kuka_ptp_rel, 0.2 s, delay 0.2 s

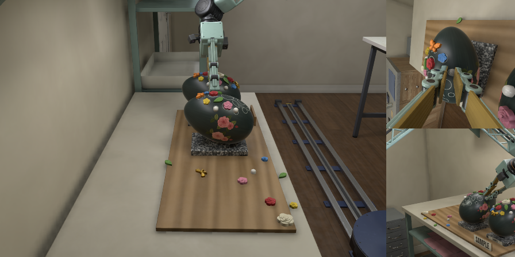R joints 9 52 76 49 74 -37, 936 113 1063, -6 75 -66, 4 -66 -75, 16. Torso joints 149. Base. Camera 965 1257 1446, 4 -90 -43, -100 -4 -1

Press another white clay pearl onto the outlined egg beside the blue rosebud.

PTP_REL {A1 0.07, A2 -0.02, A3 0.04, A4 -0.02, A5 0.03, A6 -0.06}
GRIP(15.4)
